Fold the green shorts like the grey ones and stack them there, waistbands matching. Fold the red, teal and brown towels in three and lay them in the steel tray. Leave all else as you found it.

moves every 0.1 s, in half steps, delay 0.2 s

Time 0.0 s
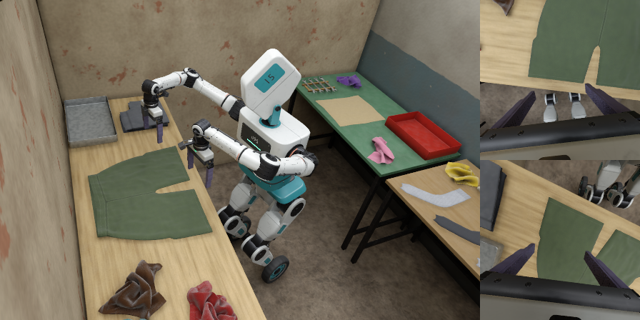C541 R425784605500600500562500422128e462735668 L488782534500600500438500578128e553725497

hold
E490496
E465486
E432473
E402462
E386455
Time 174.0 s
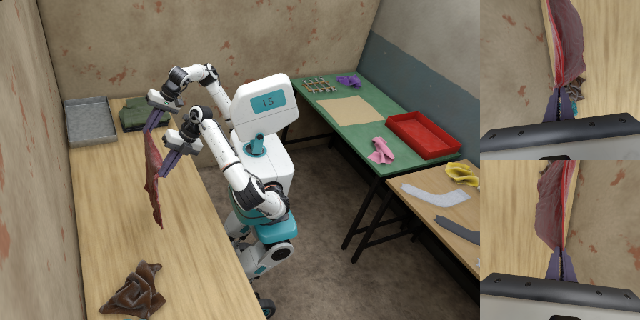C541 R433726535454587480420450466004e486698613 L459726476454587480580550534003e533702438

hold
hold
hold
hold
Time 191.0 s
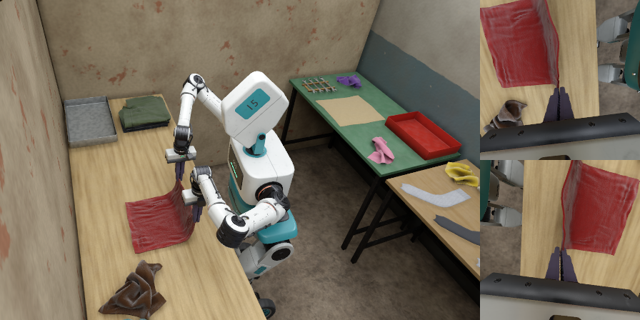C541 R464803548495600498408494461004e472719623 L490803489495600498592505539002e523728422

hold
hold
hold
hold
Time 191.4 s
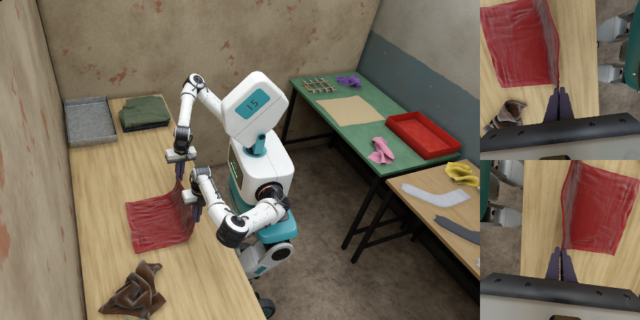C541 R464803548495600498408495461004e472719623 L490803490495600498592505539002e523728422

hold
hold
hold
R496504499500500498500 L497504497500500498500
R492508498 L493508496
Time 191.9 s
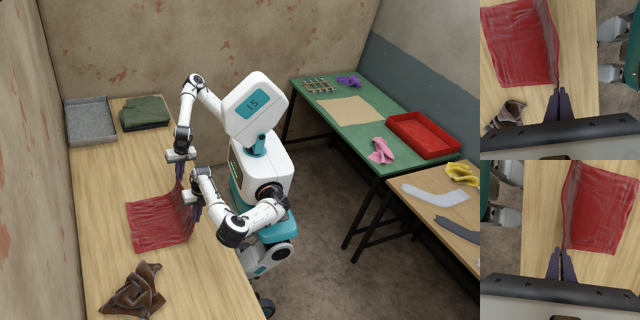C541 R464803548495600498408494461004e472719623 L490803489495600498592505539002e523728422

R486516497503500497500 L487514495501500496500
R481520495503500495500 L481518493503500495500
R477524494501500494500 L476522490503500495500
R477526494502500492500 L474524490504500493500
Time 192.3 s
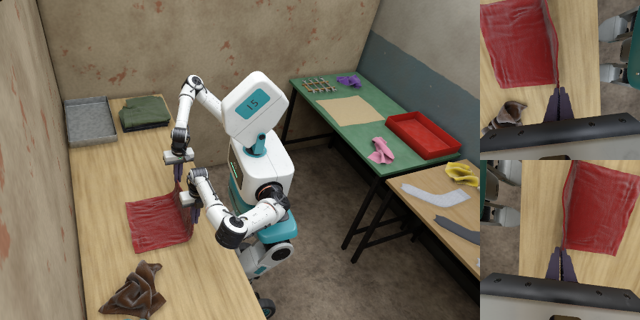C541 R462805548497600499408497461004e471720622 L488805489498600499592503539002e522730422

R475526494504500493500 L476526490504500493500e489512504
R475526492504500493500 L476526490504500493500
R475526492504500493500 L476526490504500493500
R475526492504500493500 L476526490502500492500
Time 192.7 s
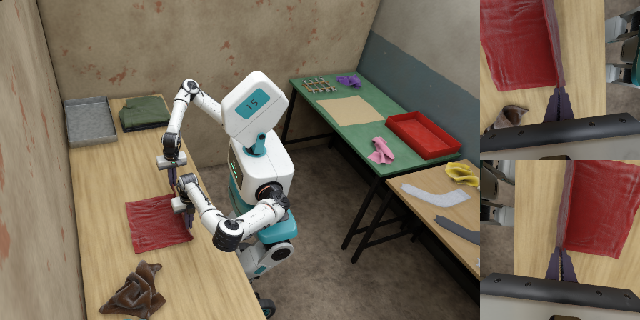C541 R457811547503600501408503461004e467723618 L482810486503600501592497539002e520734422

R475526492502500492500 L474526490502500492500
R477524493502500492500 L474526490504500493500
R477524493504500493500 L476524490504500493500
R478524491504500493500 L476524490504500493500
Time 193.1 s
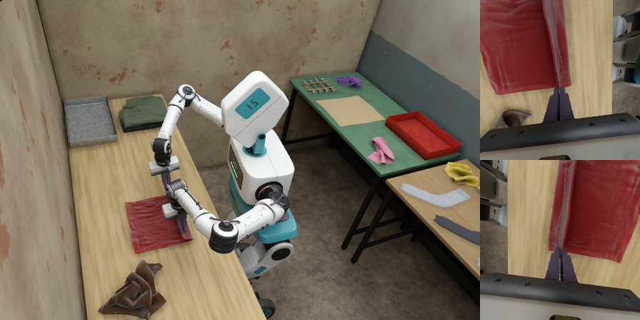C541 R451817545510599504408510461004e463728613 L476816484509599504592490539002e516738423

R476526490504500493500 L476526490504500491500
R477526493504500493500 L476528490504500491500
R477526493504500493500 L478528491504500493500
R480526491502500492500 L480526491504500493500
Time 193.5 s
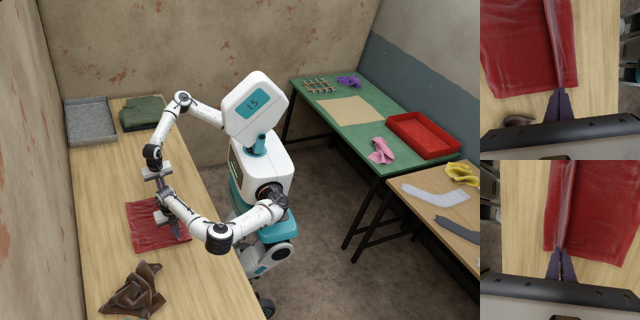C541 R446822543516599507409517462004e460733607 L471822482516598507591482538002e513743424

R481524493502500492500 L480524491502500492500
R483522494503500495500 L483524494501500494500
R487516495503500497500 L487518495501498496500
R493512496501500496500 L491512496503500497500
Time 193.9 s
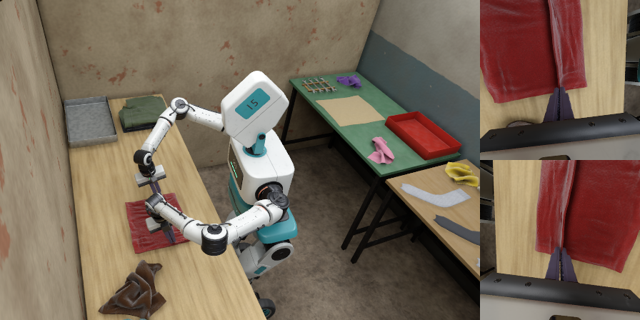C541 R441828541522597509410524462004e457739601 L466828480522597509589476538002e509748427

R494506499
R498502500 L500502500500500500500
hold
hold
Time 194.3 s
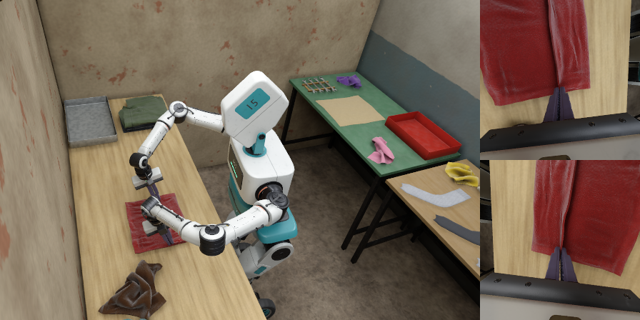C541 R440830541524597510411526462004e456742598 L464830479524596511589474537002e508750428

R492500498500500500511 L493500496500500500512
R487498495500500500524 L487498493500500500526
R485498492 L485498492
R485496494500500500536 L487496495500500500532e491494510
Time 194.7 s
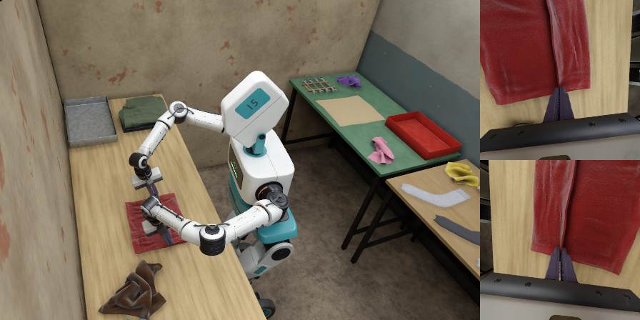C541 R439830540524597510411526462004e456742597 L464830479523597510589474538002e508750428

R487494495e501494486 L486494497
R489490495500500500506e501492486 L489490495
R489486495500500502500 L489488493
R487484495499500504503 L486484497497500503504
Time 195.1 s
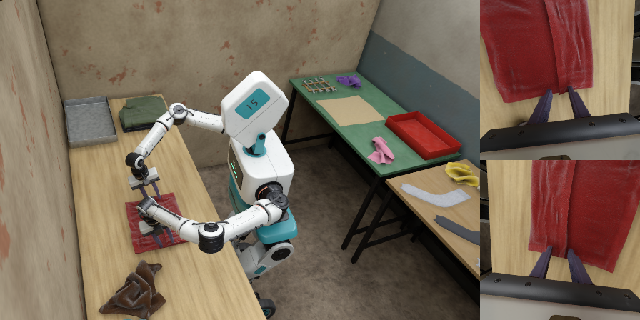C541 R436829539524597510411526462042e456742594 L461829478524597510589474538040e506749430

R479478493498500508500 L481476495497500505500
R471472491498500510500 L473470492496500507500
R462476487496500509500 L462476487496500509500
R453484483496500509500 L452484487495500511500
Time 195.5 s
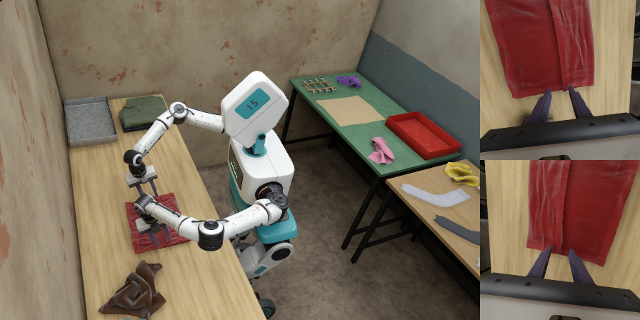C541 R432824538520598509410522462045e457740593 L457824476521597509590477538044e506748431

R447496481496500509500 L446496485496500509500
R445504481496500509500 L446504485498500510500e482500523
R445510479496500507500 L448510486498500508500
R449512480499500506500 L450512486496500507500
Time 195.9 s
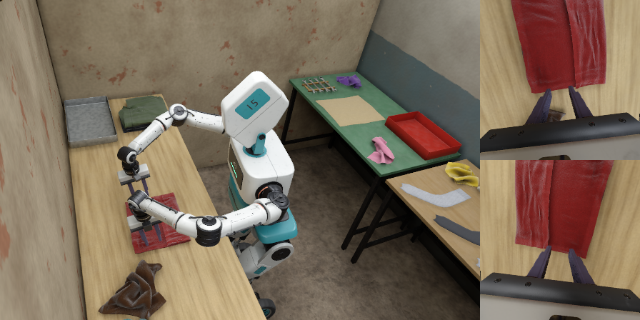C541 R421822534514599506409515462045e457740590 L446822473514599506591485539044e504747434

R453516483499500506500 L454516487497500505500
R459516484499500506500 L459516490499500506500
R470514487 L471514493
R480508491499500504500 L481510493
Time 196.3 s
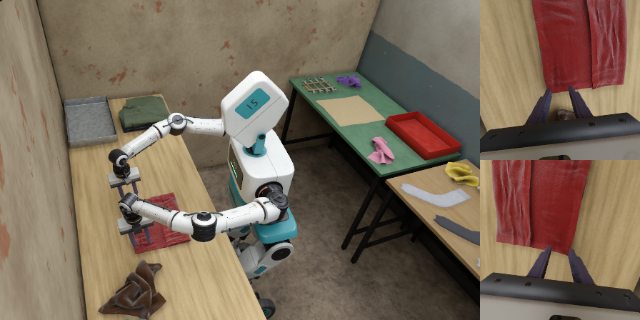C541 R410825530510599504408511461045e457746580 L436825470510599504591489539044e499749440

R489504495 L488504497
hold
hold
hold
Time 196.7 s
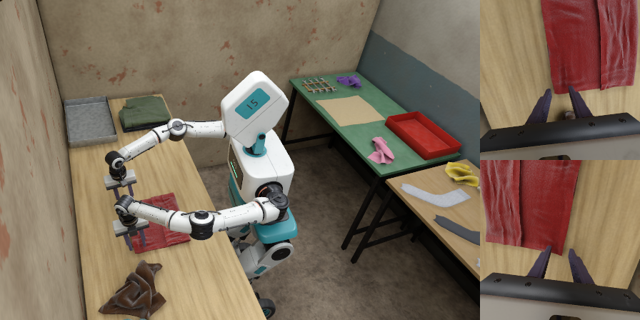C541 R407826528508600503408509461045e458750574 L432826469509600504592491539044e497751444

R500504502 L500504498
R500508502 L500508500
R501514502500500498500 L500512500
R503516503 L500516502
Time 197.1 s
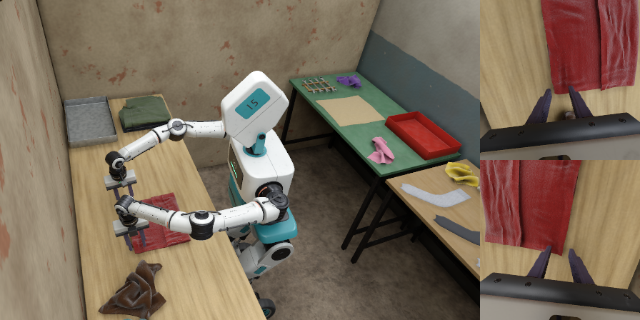C541 R407826528508600503408508461045e458750575 L432827469508600504592491539044e497751444

R504518501 L500520502500500498500
R501518502 L500520500
R501518502500500498500 L498516500
R501514502 L498514500
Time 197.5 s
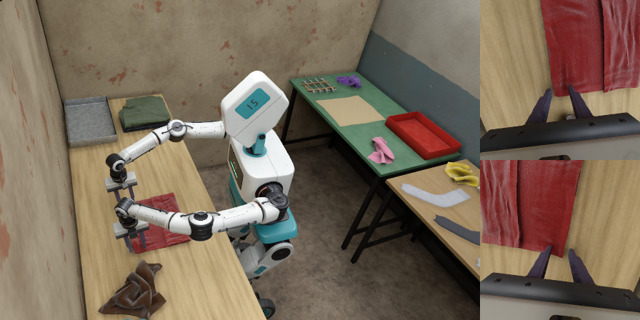C541 R407830529509600504408509461045e458752575 L432831470509600504592490539044e497753444

R502512500 L500512500
L500508500
R500504500 L500506500500500498500
hold
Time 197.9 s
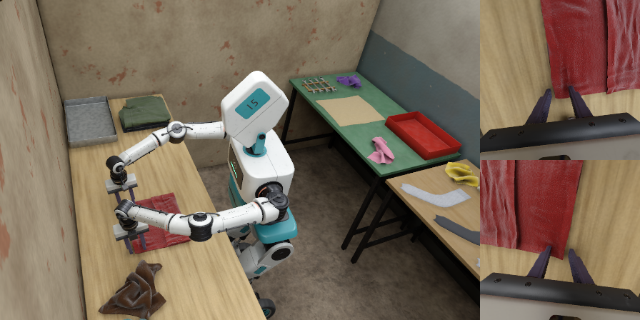C541 R408833529509599504408510461045e458754574 L432833470509600504592490539044e496755445

L500506500500500498503
L500506500500500500503
L500506500500500500503
hold
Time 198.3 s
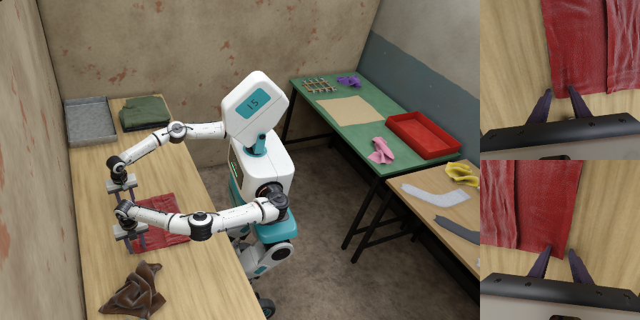C541 R408833529509600504408510461045e458754574 L431833470509599504592490539044e496755445

hold
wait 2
R500504500500500498495 L498506500500500498493
hold
L500504500500500500500
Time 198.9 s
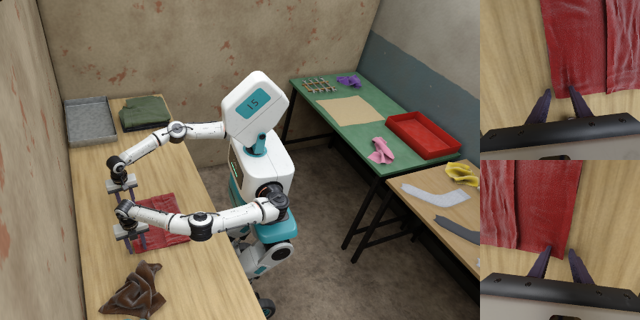C541 R408833529509600504408510461045e458754575 L432833470509599504592490539046e496755445

hold
hold
hold
R502504500500500500493 L502504500500500498493
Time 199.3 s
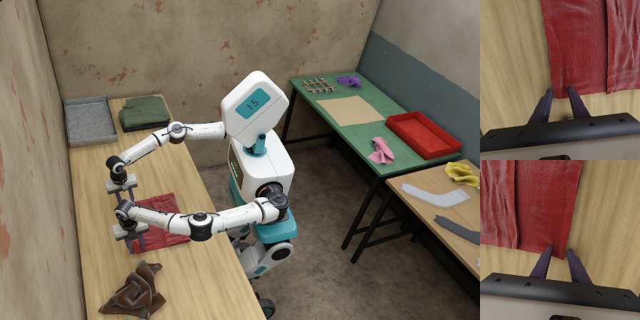C541 R408833529509599504408510461039e458754574 L431833470509600504592490539039e496755445

R505504503 L506504501
R507504504500500500493 L507504504500500500490e503490495
R509504504 L509504504
R509502504500500498493 L509504504500500498490
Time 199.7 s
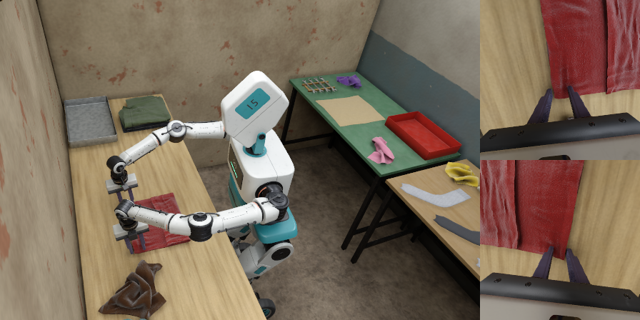C541 R408833529509600504408510461033e457753575 L432833470509599504592490539040e496755445

R507502504 L510504502
R506504501500500500494 L508504502500500500493
R508504502 L508502502
R507504504500500500494 L507504504500500500494
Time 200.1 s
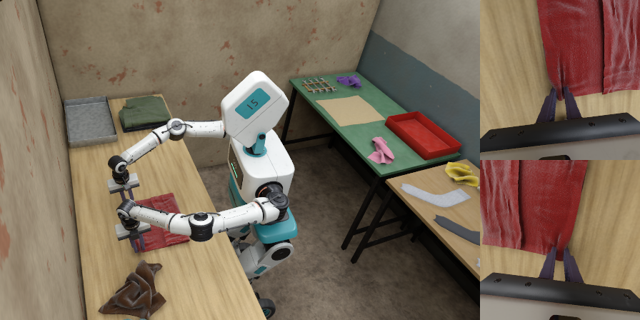C541 R410833530510599504408510461013e457752578 L434833471510599504591490539013e497754444

R507504504500500498494 L507504504500500498494
R507504504 L507504504
R509504504 L507504504
R507504504 L508504502
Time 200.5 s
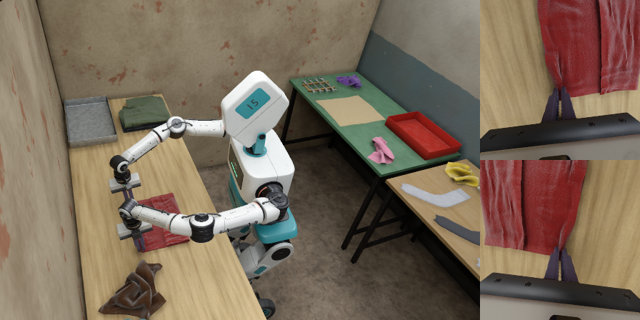C541 R411833530509599504408510461006e456751580 L435833471510599504591490539006e498753442

R504504501500500500490
L502504500
hold
hold
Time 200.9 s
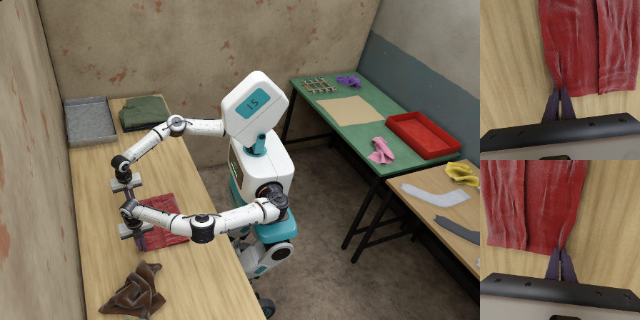C541 R412833531510599504408510461005e456750582 L436833472510599504591489539006e498753441

R500498500 L502498500
R502492500 L502492500500500502500
R503482503500500502500 L503482503
R505474503499500504500 L507472504500500502490
R507468504499500504500 L511468505499500504500
R513468505499500504500 L516466504499500504500
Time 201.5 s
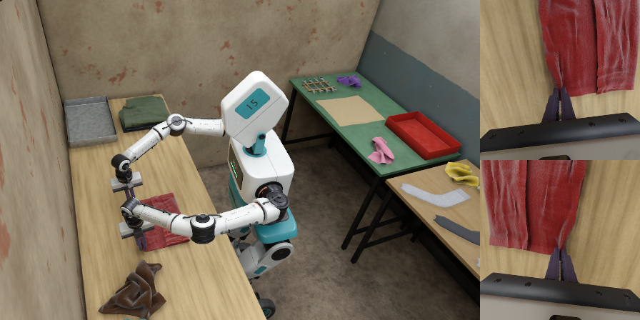C541 R413831531509599504408510461005e456748583 L437831472509600504592490539006e499752440

R517468506497500505500e505462532 L519468507497500503500
R519472508497500505500 L521470507497500505500
R522476509497500505500 L524474510496500507500e519474480
R526478510496500507500 L526476510498500508500e522472478
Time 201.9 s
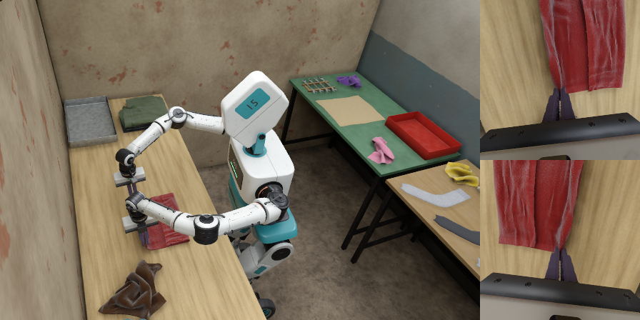C541 R416824532505600502408506461005e457741589 L440824473506600502592494539004e502747437

R526482510496500507500 L530480511498500508500e522478478
R528486511496500507500 L532484512496500507500e521478482
R528488513498500508500 L530486511496500507500
R528488513496500507500 L530488511496500507500
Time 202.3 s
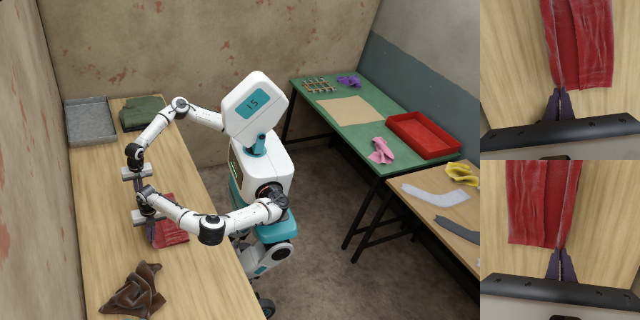C541 R421819534500600500408500461005e458735598 L446819475500600500592500539004e507742432

R530492511496500507500 L532492512496500507500
R532496512496500509500 L534496512496500509500
R532500512496500509500 L534500512496500509500
R534504514496500509500 L534504512496500509500
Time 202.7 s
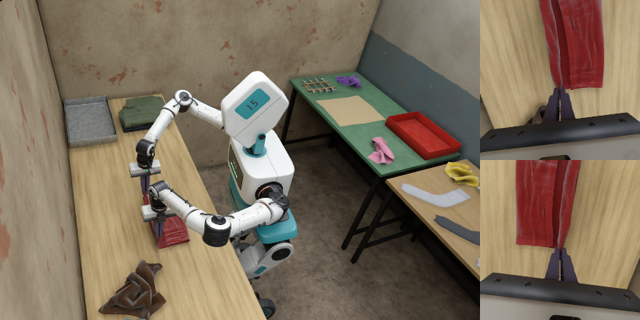C541 R428817537494600497408494461004e461730606 L453816478494600497592507539004e511738428

R532508514496500509500 L532508512496500509500
R532510512496500509500 L532512512496500509500
R532512512496500509500 L532514512496500509500
R530512511498500510500 L530514511496500509500
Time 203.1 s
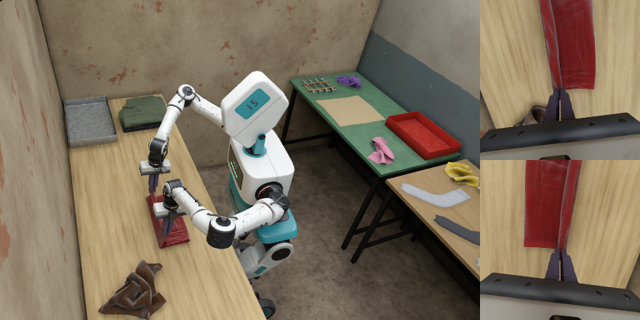C541 R435818540486599494409485462004e464727613 L461817481486599494591515539004e514736426

R528514513498500510500e509488514 L530516511496500509500e504492499
R528518511495500511500 L528518511496500509500
R528520511495500511500 L526520510496500509500
R526522510496500509500e500512518 L526524510495500511500
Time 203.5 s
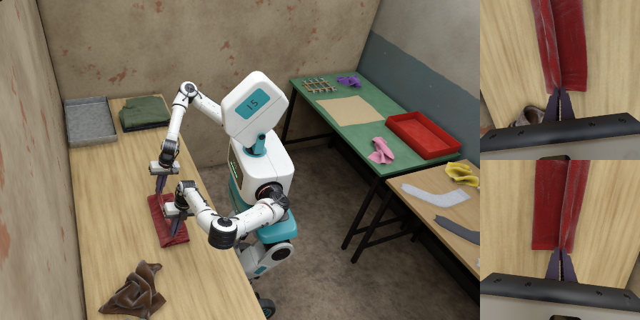C541 R442821543479597491410478462004e466725617 L467820483479597491589523538004e515735425

R521520507496500509500e495524521 L523524507496500509500
R517520506496500509500e495524513 L517522506496500507500
R511516505 L511516505499500506500
R507510504499500504500 L508512502499500506500
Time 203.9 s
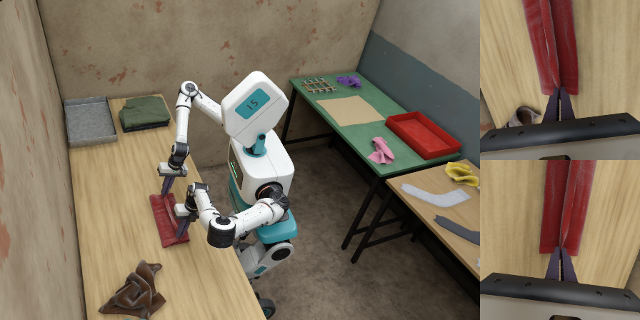C541 R447825545472595488412469463004e466728620 L473825485472595488587531537004e514736426

R504506501 L504506501
R500502500500500502500
hold
hold
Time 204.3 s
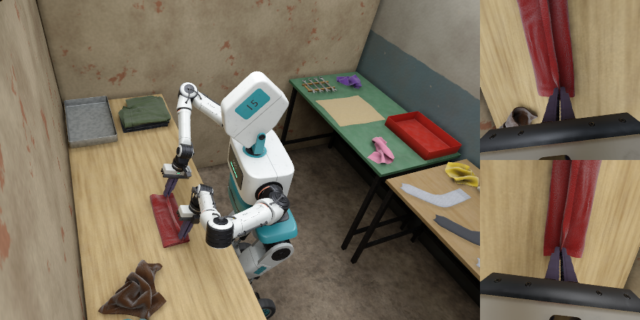C541 R449828545469594487413466463004e465730621 L475828486468594487586534537004e513737427

R503502503500500498500 L504502501501500496500
R507504504504500493511 L507504504502500492511
R509504504505500489500 L507504504504500491500
R509500504505500489524 L509502504505500489524
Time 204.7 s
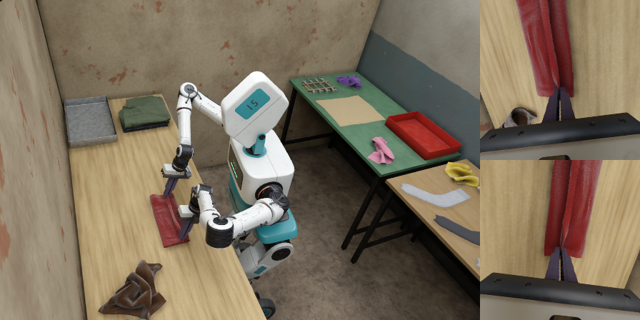C541 R450828546470595487413468463004e465730621 L476828486471595487587532537004e513737427

R511500505505500489500 L513500505505500489500
R513500505505500489525 L515500506505500487505
R517500506505500487500 L515500506507500487500
R519500508505500487500 L517500508507500487500
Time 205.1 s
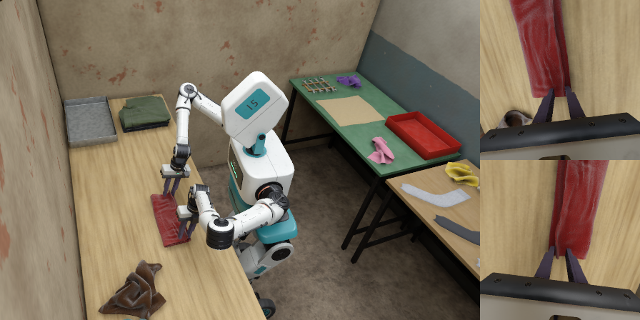C541 R452828547479597491410477462034e465730621 L478828487479597491590523538034e513738426

R520500509505500487500 L520500509505500489500
R522500509505500489504 L522500509505500489504e500498502
R522500509504500491500 L522498509505500489500
R522498509504500491500 L522498509504500491500
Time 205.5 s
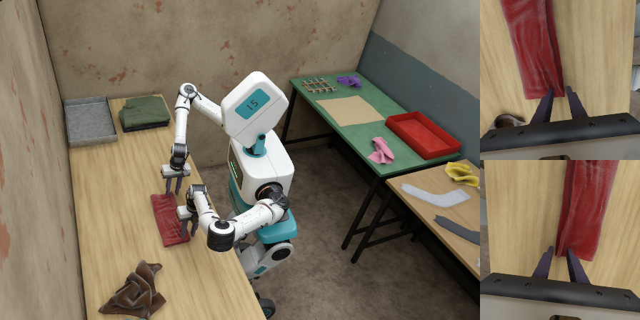C541 R456828548487599494409486461034e465730621 L481828489487599495591514539033e514739425

R520494509504500493500 L520496509502500492500
R517492506503500495507 L517492506501500494507
R509486504 L509486504
R502482500500500500505 L502482500500500500505
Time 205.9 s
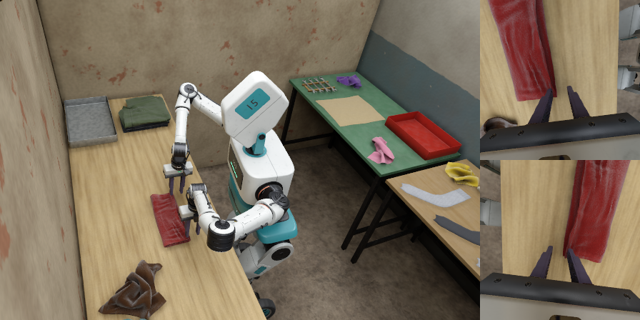C541 R461827551494600498408494461045e465730621 L487827491495600498592506539045e514739425

R491478496 L489478495
R480478491500500500505e503488495 L478476491500500500505
R470482489e500490490 L472480487
R470486489 L472488487
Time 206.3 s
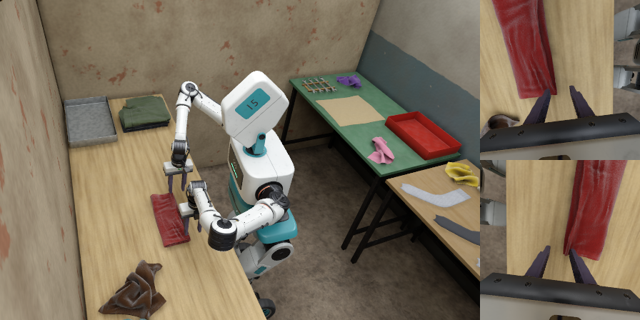C541 R460823550495600498408494461055e466729622 L486823491495600498592505539055e515737424

R478492491 L480494491
R487496493 L487498495
R495500497 L493498496
hold
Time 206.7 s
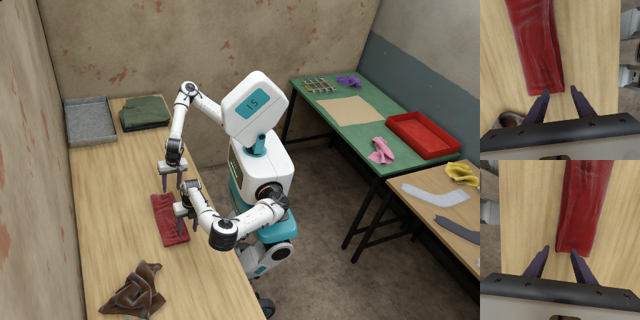C541 R455821548495600498408495461055e466727620 L481821488496600498592505539054e516736424

hold
hold
R500504500 L500504502
R498508500500500502500 L500510502500500502500
R499516498497500503500 L498516501499500504500
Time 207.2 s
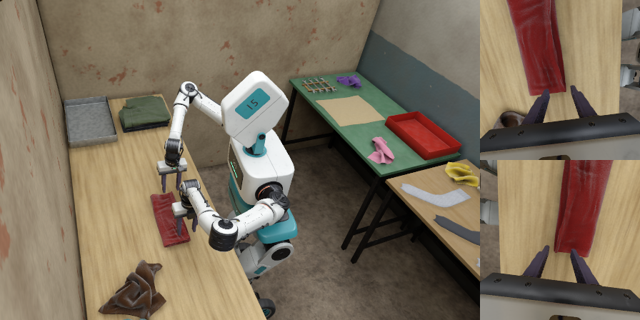C541 R455821548495600498408495461055e465728619 L480821488495600498592505539054e516737424

R501520496497500505500 L500520502499500506500
R501524496499500506500 L498526501497500505500
R501528496499500506500 L498528501497500505500e490504508
R499530498497500505500 L498528501499500506500e492504506
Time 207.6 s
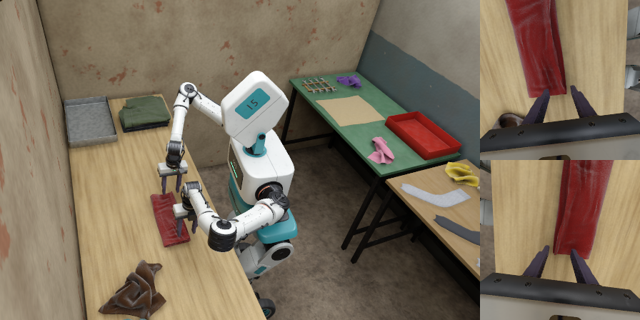C541 R454824547492600496408491461055e465729619 L480824488492600497592509539054e515738424

R499526496497500505500 L498526501499500506500
R501520496499500506500 L498522501497500505500
R500518498499500504500 L498518501
R500514500497500503500 L500512502499500504500
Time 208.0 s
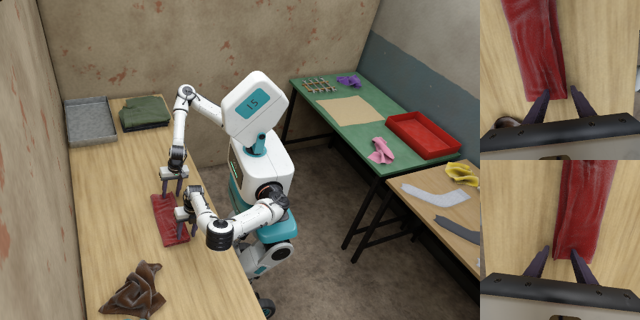C541 R454830546488599495409487461055e463731618 L479830489488599495591513539054e513739425

R500508500 L500510502
R500506500
hold
L500506500
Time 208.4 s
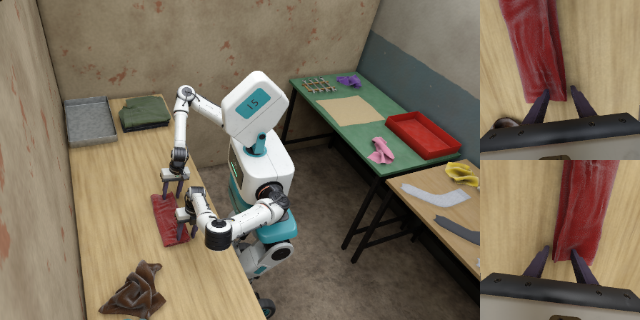C541 R454832546485599494409484462055e463732618 L479832489485599494591516539054e512740426

hold
R500506500500500500494 L500506500500500500494
hold
hold
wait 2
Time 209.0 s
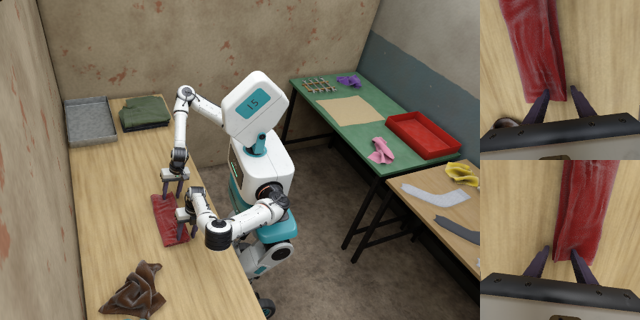C541 R454832546485599494409484461055e463732617 L479832489485599494591516539052e512740426

hold
R500506500500500498492 L500506500500500498493
R498506500 L498506500
R496504499500500498493 L495504497500502498492
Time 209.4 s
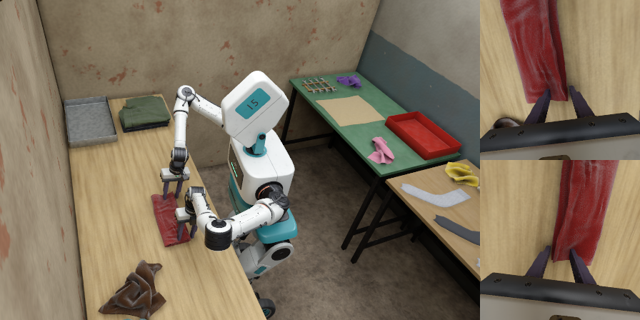C541 R454832546485599494409484462042e463732617 L479832489485599494591516539042e512740426

R493504496 L493504496
R493506496500500498492 L493506496500500498492
R491506496 L491506496
R492506498500500500493 L493506494500500498492
